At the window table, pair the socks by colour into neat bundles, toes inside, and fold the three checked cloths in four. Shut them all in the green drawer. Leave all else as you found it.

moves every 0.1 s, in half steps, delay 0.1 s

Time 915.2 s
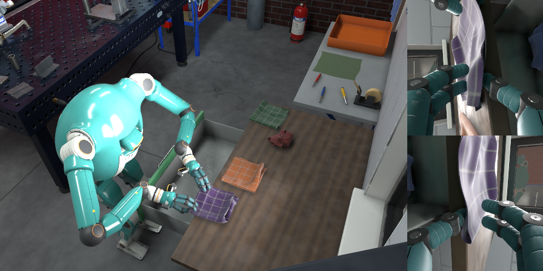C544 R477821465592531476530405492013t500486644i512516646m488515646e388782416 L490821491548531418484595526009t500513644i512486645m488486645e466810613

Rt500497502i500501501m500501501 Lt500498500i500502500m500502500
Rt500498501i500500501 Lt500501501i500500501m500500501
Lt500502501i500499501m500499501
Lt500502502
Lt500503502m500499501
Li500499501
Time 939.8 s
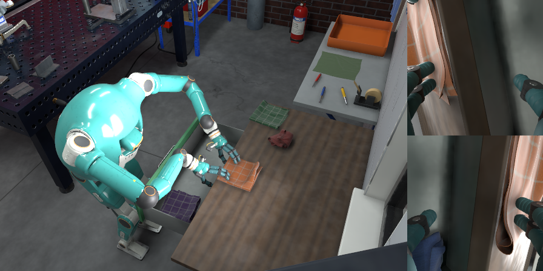C544 R505833512576564486563423488097t500442646i512557646m488557646e434779452 L522833542550564441459577549097t500557646i512443647m488443646e467786646

R480504509 L481504511m500508501
R482504509i500495501m500494501 L480504509
R480504509 L482504509
R480504509e502500504 L481504511
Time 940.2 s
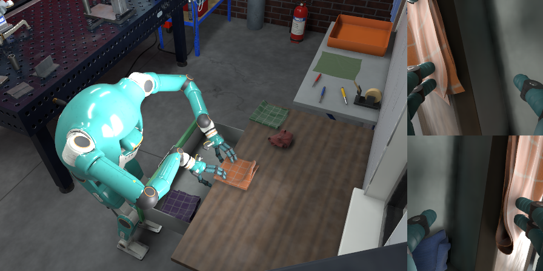C544 R501833513576564486563423488097t500442646i512556646m488557646e434780452 L518833544550564441459577549097t500557646i512444646m488443646e465786648

R482504509i500495501 L483504510
R484504508 L486504509
R489504505i500495501m500494501 L490506507
R493504503 L494506505
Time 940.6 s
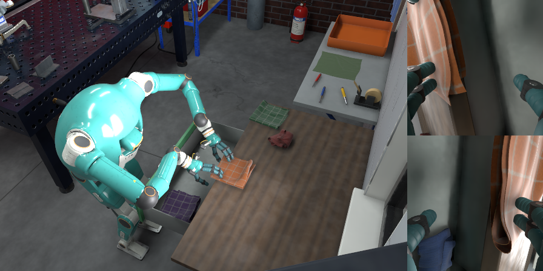C544 R498833515576564486563423488097t500442646i512556647m488556647e434781453 L514833546550564441459577549096t500557646i512444646m488444647e463786650

hold
hold
Lm500508501
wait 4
Li500502501
Rt500501499i500495500m500496500 Lt500499500i500503501m500506501
R500502500500500500500t500503500i500497500m500497500 L500502500500500500500t500497500i500504501m500504501
R500500500498500496500t500501500i500499500m500499500 L498500501497500499500t500499500i500501500m500501500
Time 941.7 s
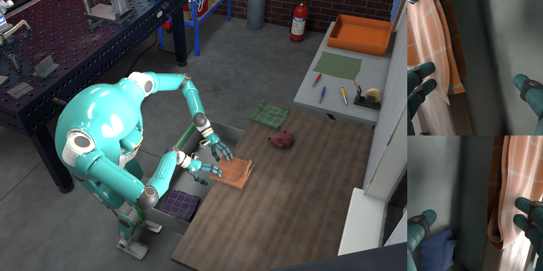C544 R497833516576564486562423488096t500443645i512556647m488556647e434781453 L513833546550563441459577549096t500557646i512444647m488443647e462786651

R500494500498500492500t500503500i500498500m500497500 L498496501494502496500t500498500i500502500m500503500
R502488499499500489500t500511501i500491501m500491501 L499490498492502493500t500489501i500508501m500509501
R503486496498500487500t500504500i500495500m500495500 L500488496489502492500t500496500i500504500m500504500
R504488498497500488500i500496500m500496500 L499490494489502492500i500504500m500504500
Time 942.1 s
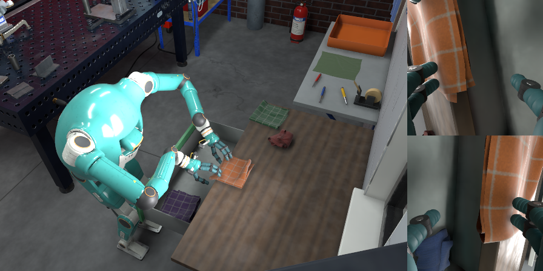C544 R497831516580559485557419489084t500450646i512551647m488551647e433781453 L513831546551559437463581545085t500551646i512448647m488448647e460787652

R504492500497500488500t500499499i500498499m500498499 L501492493490502494500t500501499i500503499m500503499
R504494500498498487500i500497500m500497500 L501494493490502494500i500503499m500504499
R504494498498498487500t500503500i500496500m500497500 L501494493491502491500t500498500i500504500m500504500
R504494498497498488500t500504500i500496500m500496500e503498501 L499494494491502491500t500496500i500504500m500504500
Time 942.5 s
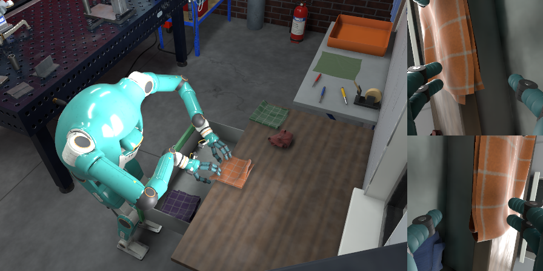C544 R498829515585551485550414491081t500450645i512548647m488547647e433782453 L513829544553551432468586540081t500550645i512452646m488453646e456790653

R504494500497500488500t500504500i500496500m500496500 L501494493490502494500t500496500i500504500m500504500
R504494500498500487500t500503500i500495500m500495500 L502494495490502494500i500505500m500505500
R504496498498500487500t500503500m500496500 L503494492489502492500t500497500i500504500m500504500
R507496497497500488500t500503500i500495500m500495500 L502494490489504492500t500497500i500505500m500505500
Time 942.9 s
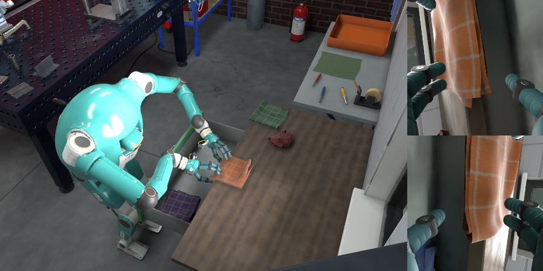C544 R499827515589542485542409492072t500454645i512543647m488543647e433783453 L514828543555543428474590534073t500547646i512457647m488457646e453794652

R509494496497498488500t500504500 L503494488489504492500t500497500i500504500m500504500
R510494498498498487500t500505500i500496500m500496500 L505494487489504492500t500495500i500504500m500504500
R510496498499500489500t500505500 L506494488490504494500t500495500
R508498498498500492500i500497500m500497500 L505494491494502496500t500495500
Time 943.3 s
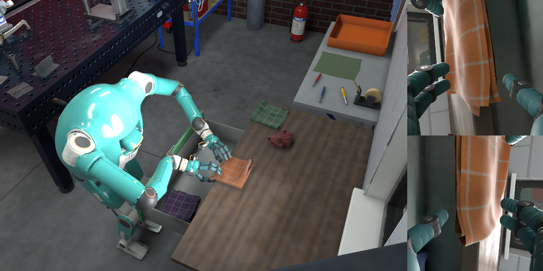C544 R501826514593534485533406494063t500459645i512538647m488538647e432783453 L514826539555534423481594527064t500542646i512462647m488462646e450798651

R504498498497500495500t500509499i500492499m500492499 L504498494496500497500t500496500i500504500m500504500
Rt500501500i500499500m500499500 Lt500499500i500501500m500501500
Ri500501500m500501500 Lt500499500
hold
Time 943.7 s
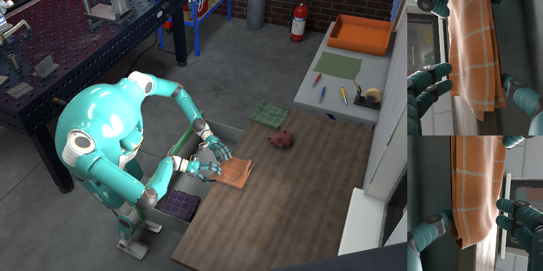C544 R502825514594531484530405495053t500464645i512534646m488534646e432784454 L515826538555531422482595525058t500538646i512464647m488464646e450799650

Rt500501500i500499500m500500501 Lt500498500i500501500m500501500
R500500500t500504500i500497500m500497500 L500498500t500497500i500503500m500502500
R500496500t500501500i500499500m500499500 L498496501t500499500i500501500m500501500
R498494501t500503500i500498500m500497500 L498494501t500497500i500502500m500502500
R497494499t500509499i500492499m500492499 L499494503t500489498i500508499m500508499
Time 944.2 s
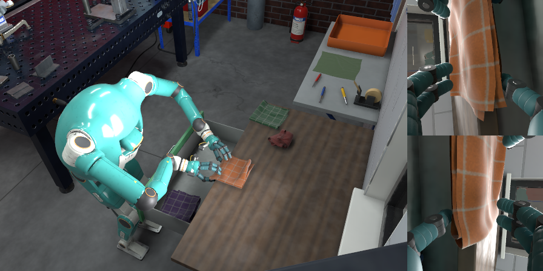C544 R502825514594531484530405495053t500464645i512534647m488534647e432784454 L515825538555531422482595525055t500536646i512465647m488465646e450799650

R499494498t500504500i500496500m500496500 L501494502t500495500i500505500m500505500
R500494500t500507499i500494499m500494499e504492500 L500494500t500493499i500506499m500506499
R498494501t500500501i500500501m500500501e504492500 L500494500t500501501i500500501m500500501
R498494501t500504500i500497500m500497500e503494501 L498494501t500497500i500503500m500502500
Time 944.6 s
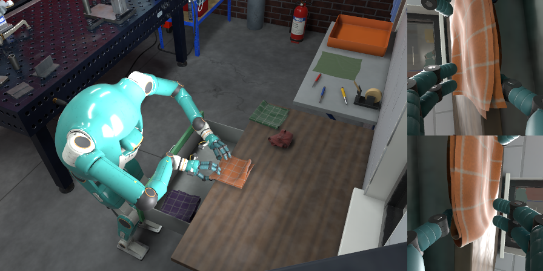C544 R502824514594531484530405495042t500470645i512529646m488529646e433783453 L515824539555531422482595525042t500530645i512471646m488470646e450798650

R498494501t500499501i500500501m500500501 L498494501t500490498i500508499m500507499
R498494501t500504499i500497499m500497499 L498494501t500481495i500514497m500513497
R498496501t500510497i500492498m500492498 L501496502t500481494i500514496m500514497
R500496500t500505500i500495500m500495500 L501496502t500482494i500514496m500515496
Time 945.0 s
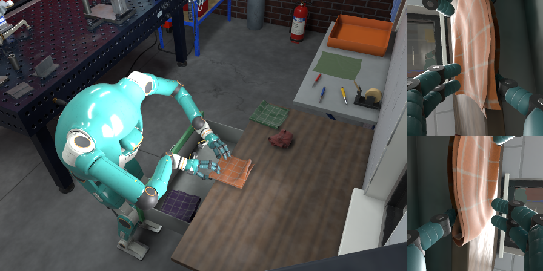C544 R501822514594531484530405495039t500472645i512528647m488528647e433782453 L514823539555531422482595525028t500522644i512478645m488476645e450798651

R499496498m500496501 L501496502t500493499i500507499m500507499
Rt500500501i500499501m500499501 L500496500t500510506i500494504m500495504
R498498501t500509497i500493498m500493498 L498498501i500492504m500493504
Rt500504500i500496500m500495500 L499498503t500509505i500495503m500495503
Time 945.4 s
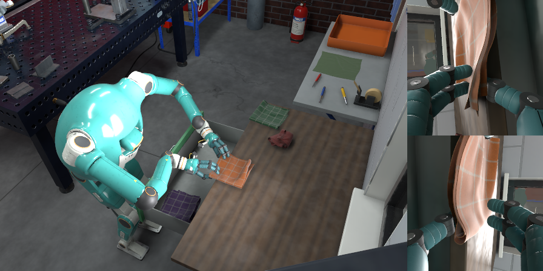C544 R501822514594531484530405495028t500477645i512523646m488522647e433782453 L514822539555531422482595525006t500510641i512488644m488487644e450797651

R498498501i500496500 L501502502i500500501m500500501
R498498501t500499501i500499500m500499500 L501502502t500507502
Rt500508498i500493498m500494498 Lt500508503
Rt500499500i500501500m500499500
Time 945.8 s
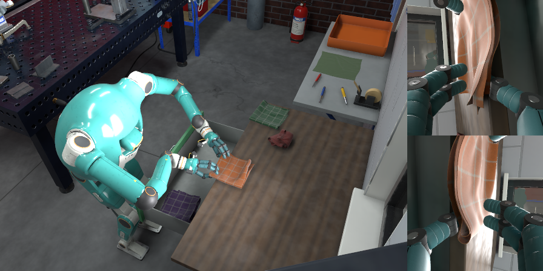C544 R501821514594531484530405495019t500481645i512518646m488518646e433782453 L514821540555531422483595525014t500514644i512483647m488482647e450797652

Rt500504499i500497500m500496499 Lt500503502i500501500m500501500
R500500500t500499502i500499502m500500502 Lt500498500i500504499m500504499
Rt500506499i500496499m500496499 Lt500494498i500507498m500507498
Rt500498502i500501501m500501501 Lt500503501i500501500m500502500
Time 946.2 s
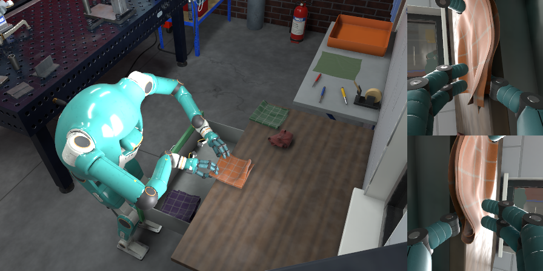C544 R501821515594531484530405495013t500485644i512515646m488514646e433782453 L514821540555531422482595525013t500514645i512484647m488484647e450796652

Rt500499501i500500501 L500500500
Rt500499501m500500501 Lt500503502i500499501m500500501
Rt500504498i500497499m500497499 Lt500500501i500501500m500501500
R498500501t500501500i500498500m500499500 Lt500495498i500505498m500505498
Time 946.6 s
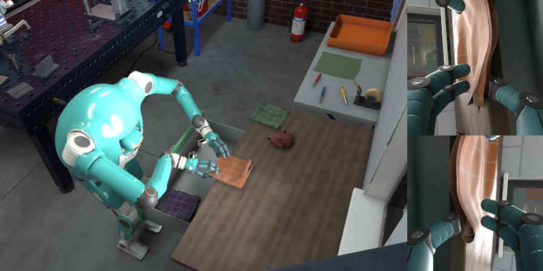C544 R501821515594531484530405495013t500485645i512515647m488514646e433782453 L514821540555531422482595525010t500513644i512486646m488486647e450796652

Rt500502499i500498499m500499499 L501502502t500489495i500510496m500510496
R498502501t500508497i500492498m500493498 Lt500482491i500515494m500515494
Rt500518492i500486494m500486495 L498500501m500512495
Rt500521489i500483492m500483493 Lt500487494
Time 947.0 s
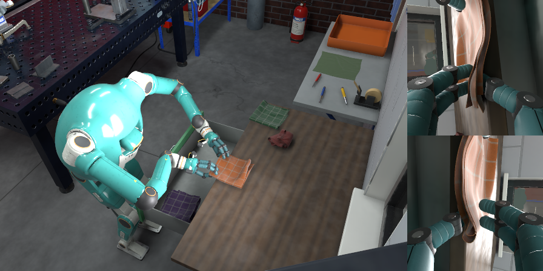C544 R500821515594531484530405495006t500488644i512512646m488512646e433782453 L514821540555531422482595525000t500508643i512491644m488491645e450796652

Ri500485493 L500500500t500484491i500513494m500513494
Rm500486493 Lt500483491i500514494m500514494
R497500499 L501502502
hold
Lt500483490i500515493m500515493
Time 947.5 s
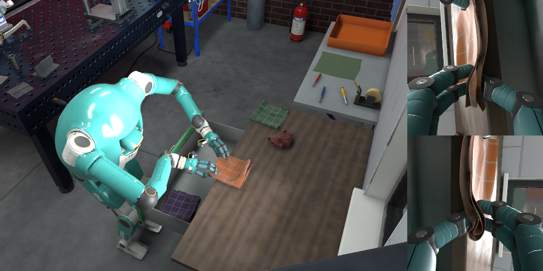C544 R500821515594531484530405495000t500493643i512508645m488508645e433782453 L514821540555531422482595525000t500507643i512491645m488492645e450797652

hold
L500500500
hold
R500500500
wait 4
R500494500503500505500 L498492501503500505500
R498484501505500511500 L497484504505500511500
R496474502508500516500 L497474504508502516500
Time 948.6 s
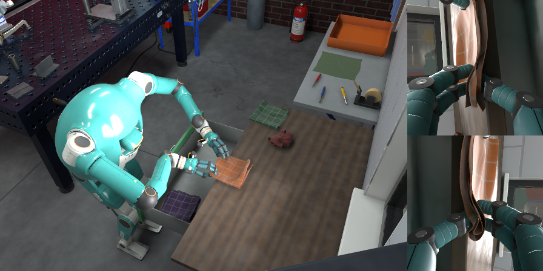C544 R500821515593532484532405495000t500493643i512508645m488508645e433782453 L514821540555532423481595526000t500507643i512492645m488492645e450795653

R495468504510500522500e507470488 L497470504510502522500
R495466504511500523500e510466489 L495466503512500525500
R495464504511500523500e508468489 L495464504512500525500e554412506
R495466504511500523500e507472492 L495466504511500523500e547412502
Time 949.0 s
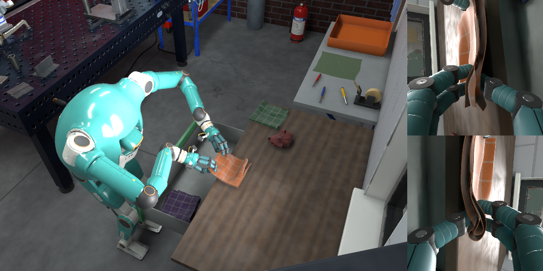C544 R499815515587547487545412488000t500493643i512508645m488508645e434776450 L513815541549545425467589532000t500507643i512492645m488492645e461782655

R495464504511500523500e508472494 L496466506510500522500e538418500
R494466507510500522500e509474496 L493466508510502522500e529426500
R495464509509500518500e508474498 L493464508509502520500e521430499
R494464510509500518500 L495464509509500518500
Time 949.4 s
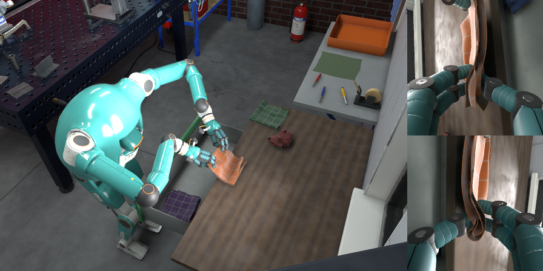C544 R498808517578562491560422481000t500493643i512508645m488508645e436770449 L512808542540558429453579538000t500507643i512492645m488492645e469764655

R493464508509500518500 L495466509509500518500
R494466507509500520500t500518491 L494466507509502518500
R494466507509500518500 L495466509509502518500
R495466509507500514500 L494466510508500516500
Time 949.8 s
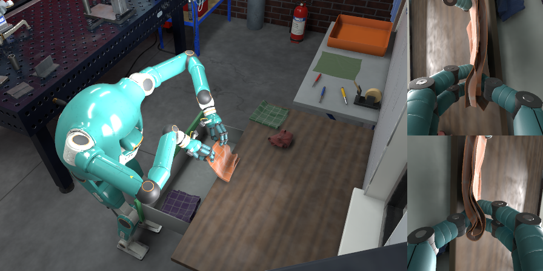C544 R496800519569573496570432477000t500493643i512508645m488508645e438765449 L510800544531567433442569543000t500507643i512492645m488492645e472752655

R495468509506500513500t500518490 L494468510506500513500
R495470509505500511500i500485493m500485493 L494470510505500511500
R495472509504500509500 L495472509504500509500
R495472509504500509500e510476506 L495470509504502509500
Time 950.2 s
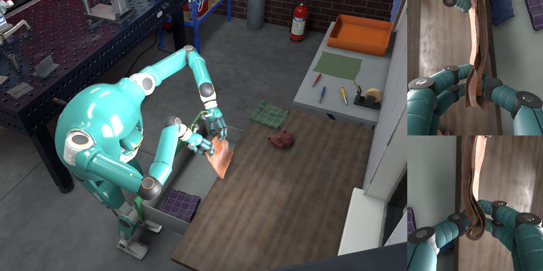C544 R495793521561579499576441474000t500493643i512508645m488508645e440761451 L509793547524573436435561546000t500507643i512492645m488492645e472745655

R495474509503500507500 L495476509504502509500
R498496505503500505500 L499498507503500505500
R502520504502500504500 L502520504502500504500
R504536503502500504500 L504536503502500504500
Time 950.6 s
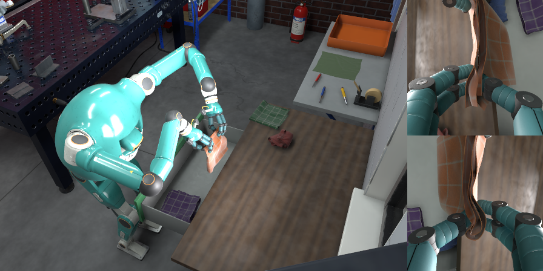C544 R494789523557582501579446472000t500493643i512508645m488508645e441758452 L508789548519576438432556548000t500507643i512492645m488492645e471742655

R504538503 L505540502
R503540501501500502500 L504540500501500502500t500483491
R503540501501500502500 L505540502
R504540500501500502500 L504540503501500502500
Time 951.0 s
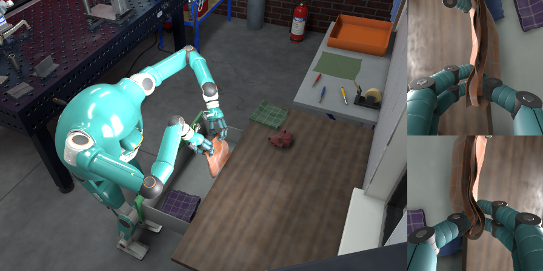C544 R495797523555584502581448472000t500493643i512508645m488508645e440763452 L508797549518577439431554548000t500507642i512492645m488492645e472746654

R504540500501500502500 L503538501
R502540499 L504538500
R502540499 L504540500
R502540499499500498500e493516499 L502540499
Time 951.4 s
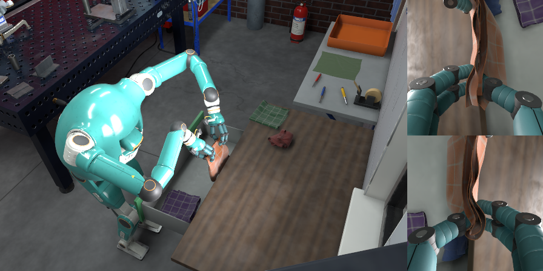C544 R495806523554584502581449471000t500493643i512508645m488508645e439768453 L509806549517578439431553549000t500506643i512492645m488492645e473752654

R502540499e493514499 L502540499499498498500
R502538499499500498500 L502540499
R502540499 L502540499499500498500
R502540499499500498500 L502538499
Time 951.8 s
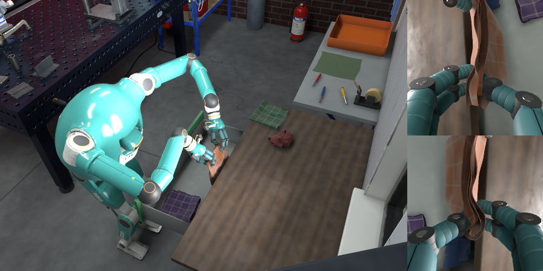C544 R496815523555584502581448472000t500493643i512508645m488508645e437772453 L510815549518577439431554548000t500506643i512492645m488492645e473757653

R502540499 L502540499501500497500
R502540499 L504540498
R502538499499500498500 L502538499499500498500
R501530497 L502530499
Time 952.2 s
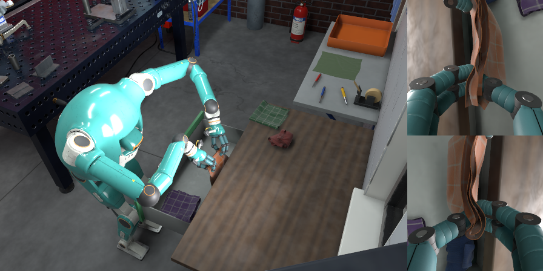C544 R496824523555583501580447472000t500493643i512508645m488508645e436777453 L510824548519577439432555548000t500506643i512492645m488492645e473763652

R502522499 L503522501
hold
R499504498 L500504500
hold
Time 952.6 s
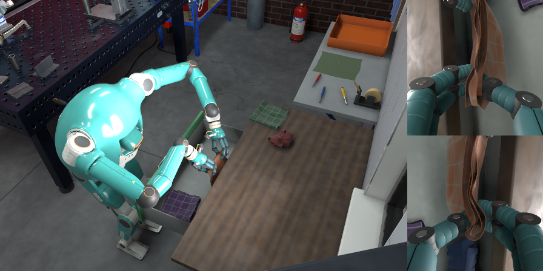C544 R497829523556583501580447472000t500493643i512508645m488508645e434780454 L510829548519577439432555548000t500506643i512492645m488492645e472766651

hold
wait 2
R500506500 L498504501
R498512501e499500498 L498512501
R498518501 L498520501
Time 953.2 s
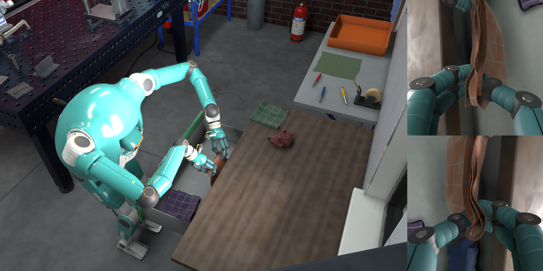C544 R497829523556583501580447472000t500493643i512508645m488508645e434780454 L510829548519577439432555548000t500506643i512492645m488492645e472767651

R498522501 L499524503
R496528502 L499526503e499508498
R496526502 L496526502
R496524502 L496524502
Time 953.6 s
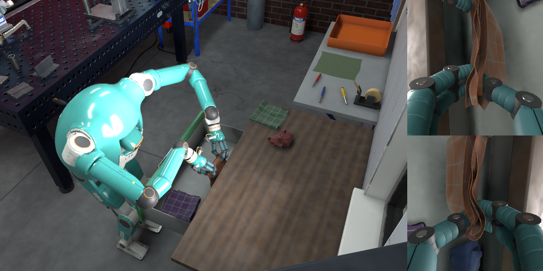C544 R496834523556583501580447472000t500493643i512508645m488508645e433782454 L510834549519577439432555548000t500506643i512492645m488492645e472769651

R493524503 L493524503
R489518505 L490518507
R484512508501500502500 L486512509501500502500
R482510509 L484510508
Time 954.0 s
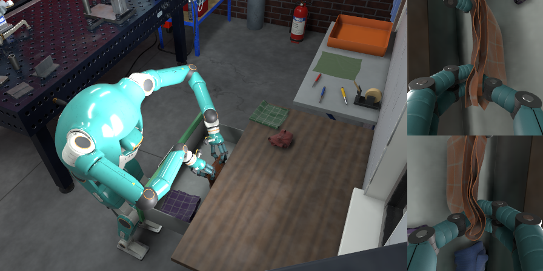C544 R495839524556583501580447472000t500493643i512508645m488508645e432785455 L508839549519577439432555548000t500506643i512492645m488492645e470772651

R481512507502500504500 L482510509502500504500
R484512508 L482510509
R484510508501500502500 L482512509502500504500
R480514509502500504500e497504499 L482514509502500504500
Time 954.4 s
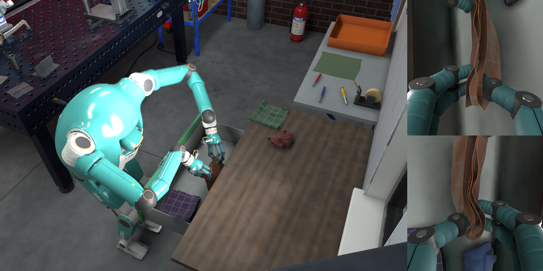C544 R491841525554584502581449472000t500493643i512508645m488508645e431787455 L504841551517578439431554549000t500506643i512492645m488492645e469772652

R478516510503500507500 L480516509503500505500
R480518509504500509500 L478518510503500507500
R478520510504500509500 L478520510504500509500
R478520510503500507500 L478520510504500509500
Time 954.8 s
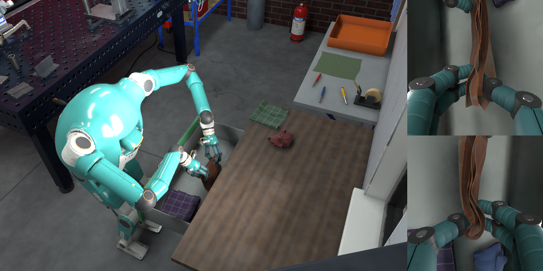C544 R486845528550586504583453470000t500493643i512508645m488508645e430789456 L500845553514579441429550550000t500506643i512492645m488492645e468772653

R478520510503500507500 L478520510504500509500
R478520510504498509500 L478520510504500509500
R478518510504498509500 L479520512504500509500
R478518510504500509500 L479520512504500509500
